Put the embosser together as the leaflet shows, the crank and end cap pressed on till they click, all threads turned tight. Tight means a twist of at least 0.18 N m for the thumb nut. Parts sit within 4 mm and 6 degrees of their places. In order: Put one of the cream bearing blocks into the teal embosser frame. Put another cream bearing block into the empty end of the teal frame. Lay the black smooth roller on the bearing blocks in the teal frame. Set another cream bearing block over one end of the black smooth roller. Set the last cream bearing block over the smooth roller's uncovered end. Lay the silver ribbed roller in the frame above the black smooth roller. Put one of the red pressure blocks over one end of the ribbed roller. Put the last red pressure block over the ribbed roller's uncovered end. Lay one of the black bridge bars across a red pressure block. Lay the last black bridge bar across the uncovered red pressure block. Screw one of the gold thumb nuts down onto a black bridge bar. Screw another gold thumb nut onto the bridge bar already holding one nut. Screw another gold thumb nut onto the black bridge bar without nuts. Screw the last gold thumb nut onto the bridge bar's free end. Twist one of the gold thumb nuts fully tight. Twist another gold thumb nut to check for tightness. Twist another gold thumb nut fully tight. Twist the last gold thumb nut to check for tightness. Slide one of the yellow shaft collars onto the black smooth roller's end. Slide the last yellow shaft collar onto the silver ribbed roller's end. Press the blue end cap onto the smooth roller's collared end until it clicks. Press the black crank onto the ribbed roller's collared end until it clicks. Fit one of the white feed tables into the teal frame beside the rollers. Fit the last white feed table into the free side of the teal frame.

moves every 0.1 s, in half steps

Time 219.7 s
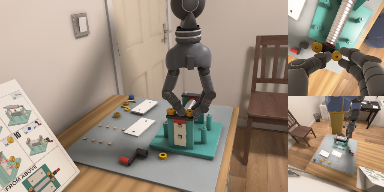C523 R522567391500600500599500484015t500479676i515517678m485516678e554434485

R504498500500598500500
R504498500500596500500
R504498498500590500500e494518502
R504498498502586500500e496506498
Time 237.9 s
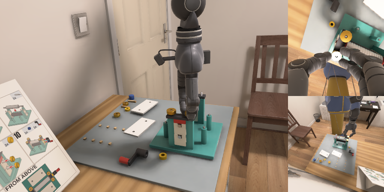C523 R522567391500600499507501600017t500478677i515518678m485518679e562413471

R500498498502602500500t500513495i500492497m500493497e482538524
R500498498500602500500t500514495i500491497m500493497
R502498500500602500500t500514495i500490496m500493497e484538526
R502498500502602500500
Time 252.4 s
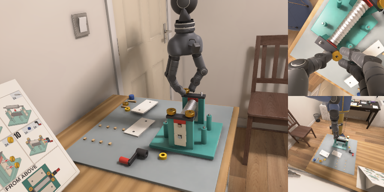C523 R526567431501600500402501481015t500480676i515518678m485516677e565455528

hold
hold
R502498498500500500500
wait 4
R502498496500498500500t500506498i500495499m500497499e500496498
R502498494500496500500t500499500i500501500m500501500e502482496
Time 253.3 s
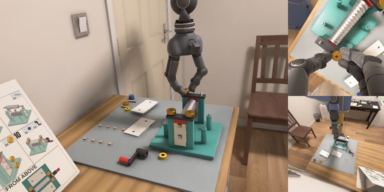C523 R526567431501600500402501481015t500480676i515518678m485516677e565455528

Rt500498500i500502500m500502500e502478494
R502498496500492500500t500497500i500503500m500503500e502480494
R502498496500458500500t500497500i500503500m500503500e502484496
R502496498500424500500
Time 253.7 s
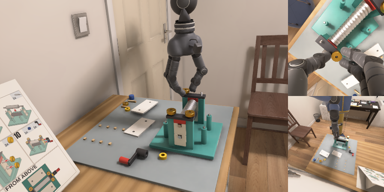C523 R526567431501600500406501467022t500476677i515521679m485520677e565450526

R502496498500408500500t500500499m500502500e502488498
R502498500500406500500t500501500i500502500
R502498500500404500500e504480498
R502496498500406500500m500501500
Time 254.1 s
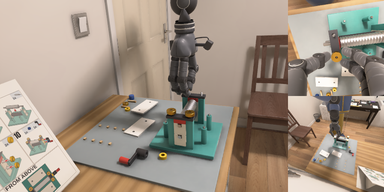C523 R526567431501600500449501414023t500476677i515523679m485521677e566446525

R502496498500406500500m500501501
R502498498500406500500e502484494
R500498498500404500500
R500496498500404500500t500499500e502482492
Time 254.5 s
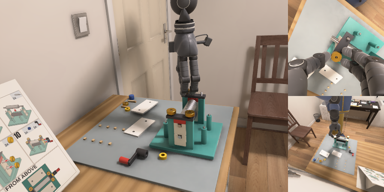C523 R526567431501600501518501402024t500476677i515523679m485522678e566441523

R500498498500406500500
R502498498500408500500
R502496498500412500500
R502496496498412500500
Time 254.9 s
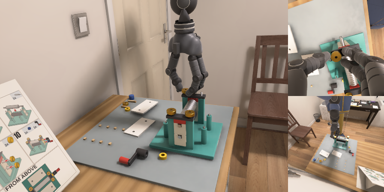C523 R526567431500600501577500436025t500475677i515523679m485522678e567438521

R502498496498408500500
R502498498500406500500m500501500
R502498498500406500500e502484490
R502498496500404500500
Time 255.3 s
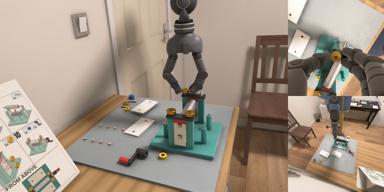C523 R526567431500600501600499501026t500475677i515523679m485523678e567435520

R502496496500404500500
R502496498500406500500e504478490
R502498498500406500500
R502496496500406502500
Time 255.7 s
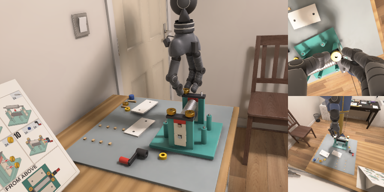C523 R526567431500600501580499560026t500475677i515523679m485523678e568430517

R504498496498404500500e504482492
R502498498498402500500
R502498498500400500500
R504498498500400500500e504478484
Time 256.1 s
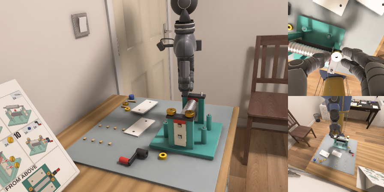C523 R526567431500600500510500599026t500475677i515523679m485523678e569425514

R504496498500400500500
R504496498500400500500
R504498500500402500500e504480484
R502496500498402500500
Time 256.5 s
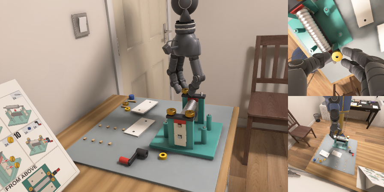C523 R526567431500600501440500580026t500475677i515523679m485523678e570419510

R502496498500420500500
R502498498500458500500
hold
hold
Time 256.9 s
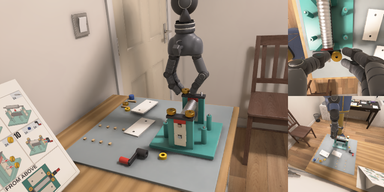C523 R526567431500600500415500552026t500475677i515523679m485523678e571417508

hold
Rt500505500i500494500m500494500
Re496516514
Rt500505500i500494500m500494500e492526518
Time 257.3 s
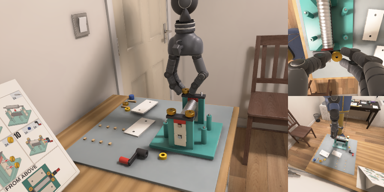C523 R526567431500600500415500553019t500478677i515519679m485519679e570418509

R502498498500508500500t500500499i500497499m500498499e492528518
R502498498500542500500t500505498i500496498m500496498
R502498498502578500500t500510496i500493497m500493497
R502498498502594500500t500513496i500491497m500491497
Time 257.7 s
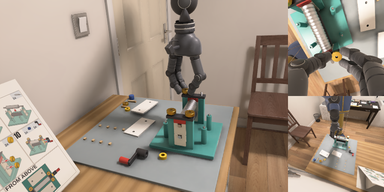C523 R526567431500600500435500576017t500479677i515518678m485518678e569423513

R502498498500596500500e494530516
R502496498500596500500t500512496i500491497
R502496498500596500500
R502498498502596500500e494526514
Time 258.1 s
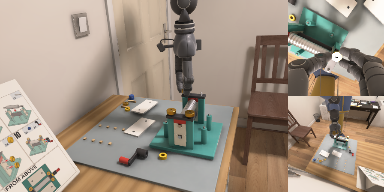C523 R526567431500600500501500600015t500480677i515518678m485518678e568429517

R502498500502596500500
R502496498502596500500
R502496500500596500500e496526514
R504498500500596500500
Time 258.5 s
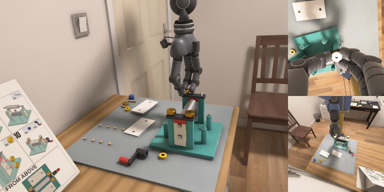C523 R525567431500600500574500568015t500479677i515517678m485517678e568434519

R504498498502596500500
R504496498502596500500e496522510
R504496498502596500500
R504498498500596500500
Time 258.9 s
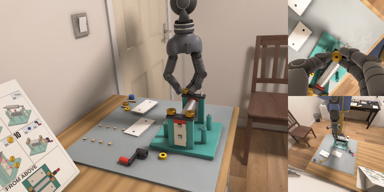C523 R525567431500600501600500502015t500479677i515517678m485517678e567439521

R504498498500594500500e500508506
R504496498500590500500
R504496498502588500500e498510504
R504496498502592500500
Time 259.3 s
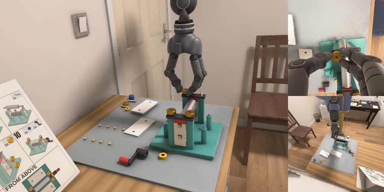C523 R525567431500600501578500438015t500479677i515517678m485517678e567441523

R504496498500594500500e496524506
R504498498500596500500
R504496498500596500500e498522510
R504496496500596500500
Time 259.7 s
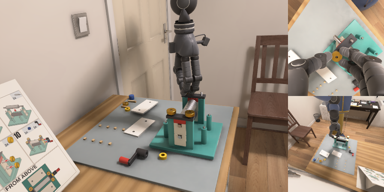C523 R526567432500600500518500402015t500479677i515517678m485517678e566445524

R504496496500596500500e498522508
R504496496500596500500
R504496496500596500500e498522508
R502496496500596500500
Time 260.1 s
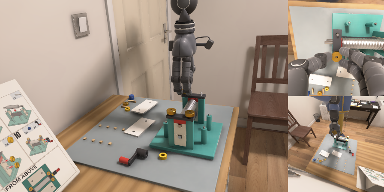C523 R526567431500600500456500410015t500479677i515517678m485517678e566449526

R502496496500596500500e498520506
R502496496500596500500
R502496496500596500500e498520504
R502496496500590500500
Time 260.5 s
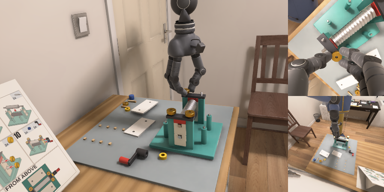C523 R526567431501600500405501470015t500479677i515517678m485517678e565453527

R502496498500556500500
R502496498500520500500
hold
hold
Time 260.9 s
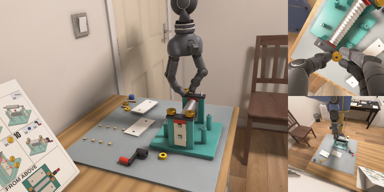C523 R526567431501600500401501486015t500479677i515517678m485517678e565455528

Rt500509496i500494498m500494498e502488498
Rt500503499i500498499m500498499e502480494
R502496498500498500500t500499500i500501500m500501500e502478492
R502496498500490500500t500498500i500502500m500502500e502480492
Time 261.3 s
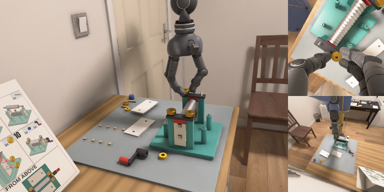C523 R526567431501600500401501485017t500478677i515518678m485518678e565451526

R502496498500458500500t500497500i500503500m500503500e502484494
R502498498500424502500t500497500i500503500m500503500
R502498500500408502500m500503500e504484498
R502496500500406500500t500500499i500503500
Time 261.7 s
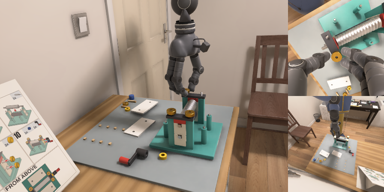C523 R526567431500600500424500434024t500475677i515521678m485522678e566446525

R500496498500404500500t500501500e502484494
R502498498500404500500
R502496498500404500500e502482492
R502498500500404500500
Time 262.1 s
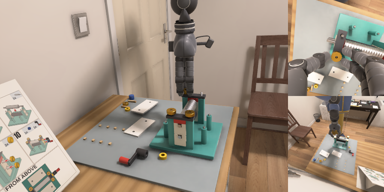C523 R526567431500600500487500401025t500476677i515523678m485523678e567442523

R500498498500404500500e502482494
R502498498500408500500e500496498
R500496498500412500500
R502498498500410500500
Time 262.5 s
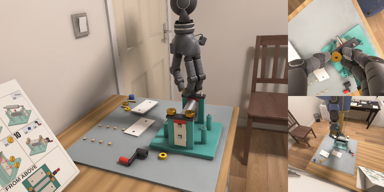C523 R526567431501600500546500411025t500476677i515523678m485523678e567440522

R500496496500406500500
R502496496500404500500e502482490
R502498496500404500500
R504496498500404500500e504482492
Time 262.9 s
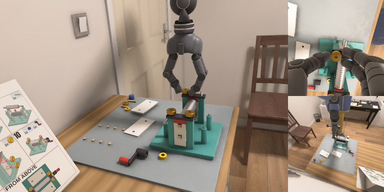C523 R526567431501600501593500463025t500476677i515523678m485523678e567436520

R502496498498404500500
R502496496498404500500e504480490
R502498496500404500500t500500499
R502496496500404502500e502478486
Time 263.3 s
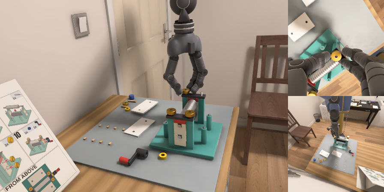C523 R526567431501600500594499534025t500475677i515523678m485523678e568430517

R504498498500406500500
R504498498500406500500e504480488
R502498498498404500500
R502496498498404500500e504480488
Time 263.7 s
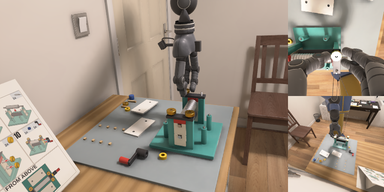C523 R526567431501600500548499588025t500475676i515523678m485523678e569425514

R502496498500404500500
R504496498500404502500
R504498498500404500500e504480484
R502496498500404500500
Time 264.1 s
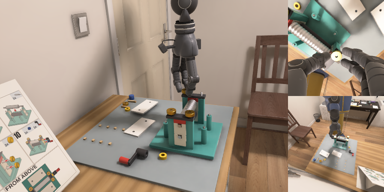C523 R526567431500600501469500595025t500475676i515523678m485523678e570420510

R502496498498406500500e506478482
R504498498498404500500
R504498500500410500500
R504498500500446500500
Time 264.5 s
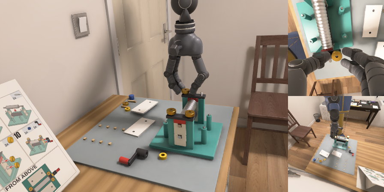C523 R526567431501600500417500556025t500475676i515523678m485523678e571414506

R502498498500482500500
hold
R502496498500500500500
hold
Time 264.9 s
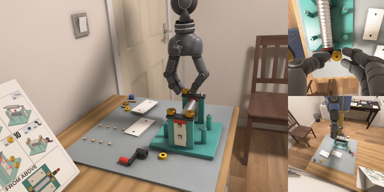C523 R526567431501600500415500553025t500475676i515523678m485523678e571414506

Rt500503501i500495500m500495500
Rt500504501i500494500
Rt500505500i500494500m500495500e494518512
R502498498500502500500t500506500i500499500m500494500e492528520
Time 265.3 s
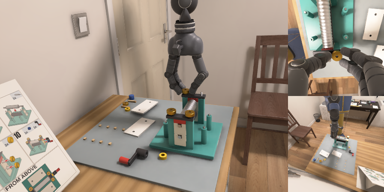C523 R526567431501600500415500553018t500479677i515520679m485519679e571415507

R502500498500508500500t500503499i500497499m500498499e490536526
R502498496500542500500t500507497i500493497m500495498e486560542
R502498496502576500500t500511495i500490496m500493496
R500498498502592500500t500512495i500489496m500490496
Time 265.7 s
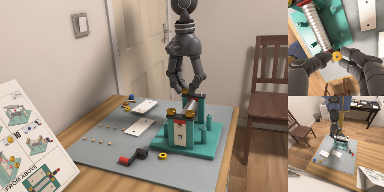C523 R526567431501600500435501576015t500480677i515519678m485517678e569424514

R500498498502596500500m500492497
R500498498500596500500
R500496498500596500500e496528516
R500496500502596500500
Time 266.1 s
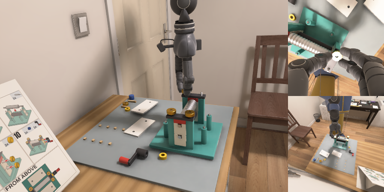C523 R526567431501600500510500599015t500480677i515518678m485516677e568430518

R502498500502598500500
R502496500502596500500e496526514
R502496500502596500500
R502498500502596500500e494524508
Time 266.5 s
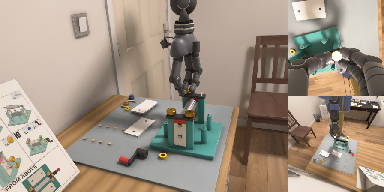C523 R526567431501600500574500567015t500479677i515518678m485516677e567436520

R502496500502596500500
R504496500502596500500
R504498502500594500500e498522510
R504496502500590500500e502502504
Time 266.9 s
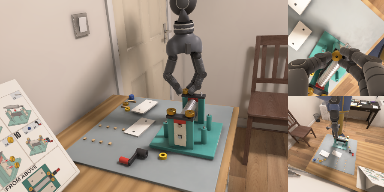C523 R525567431500600500600500503015t500479677i515517678m485516677e567440522

R506496500502590500500
R506496500502592500500e498516506
R506496500500594500500
R506496500500596500500e498522510
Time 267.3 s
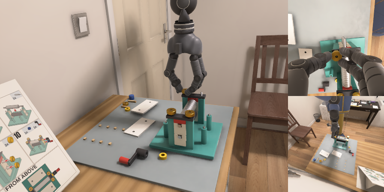C523 R525567431500600500578500438015t500479677i515517678m485516677e567442524

R506496500500596498500
R506496498502596498500e496522508
R506496498502596500500
R506496498500596500500e498520508
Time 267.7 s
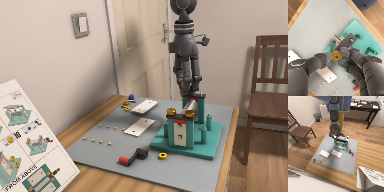C523 R525567431500600500526500403015t500479677i515517678m485516677e566447525

R506496498500596500500
R506496498500596500500
R506496496500596500500e498522506
R506496496500596498500
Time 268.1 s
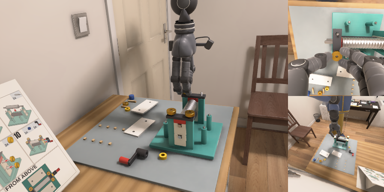C523 R526567432500600500447500415015t500480676i515518678m485516677e566451527

R506496494500594498500e498518504
R504496494500594500500
R504496494502596500500e498516506
R504496494500590500500
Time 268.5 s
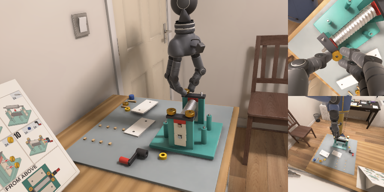C523 R526567431501600500405501470015t500480676i515518678m485516677e565454528

R504496494500556500500
R502496496
R502496496500502500500
hold
Rt500509497i500493498m500495499
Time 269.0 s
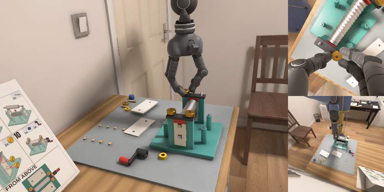C523 R526567431501600500401501487015t500480676i515518678m485516677e565456528

Rt500503499i500498499m500498499e502488498
Rt500499500i500501500m500501500e502480494
R502496496500498500500t500498500i500502500m500502500e502478494
R502496496500490500500t500497500i500503500m500503500e502480494
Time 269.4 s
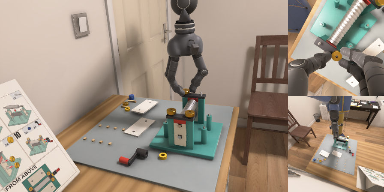C523 R526567431501600500401501486018t500478677i515520678m485518678e565452527

R502496498500458500500i500503500m500503500e502484494
R502498498500424500500
R502498498500408500500e502488498
R502498500500404500500i500501500m500502500
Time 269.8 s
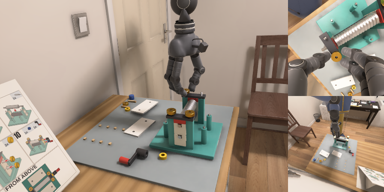C523 R526567431501600500414501449023t500476677i515522678m485520678e566448525

R502496500500404500500e504482498
R502496498498404500500
R502496498498404500500m500501500e504482496
R502498498500404500500
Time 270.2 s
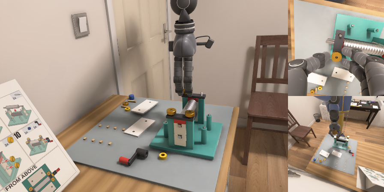C523 R526567431501600500469500405024t500476677i515523678m485522678e566443524

R500498498500404502500e502482492
R500498498500408502500
R502496498500410500500
R502496498500410500500e500502500
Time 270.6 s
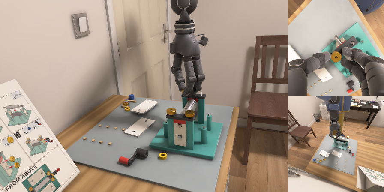C523 R526567431500600500538500408025t500476677i515523678m485522678e567439522

R500496496500408500500
R500498498500404500500
R502496496500404500500e502482492
R504498496498404500500
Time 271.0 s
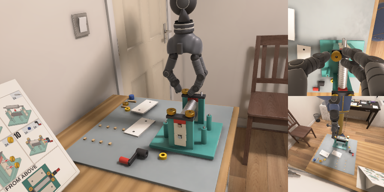C523 R526567431501600500593500463025t500475677i515523678m485523678e567437521

R502498496498404500500e504478492
R502498498500404500500
R502496496500406502500
R502498496500406502500e504480492
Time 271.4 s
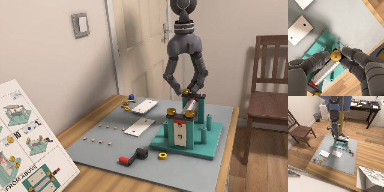C523 R526567431501600500594499533025t500475677i515523678m485523678e568432518

R502496498500404500500
R502496498500404500500
R502498498500404500500e504480488
R504496498500404500500
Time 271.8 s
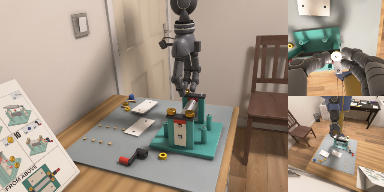C523 R526567431500600500548499587025t500475677i515523678m485523678e568427515

R504496496498404500500e504478486
R504498498498404500500
R502496498500404500500
R504498498500404500500e504480482
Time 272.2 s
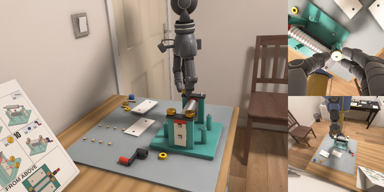C523 R526567431501600500478500598025t500475677i515523678m485523678e569422511

R502496498500406500500
R504496498500404500500
R504498498498410500500e504480484
R502498500498444500500
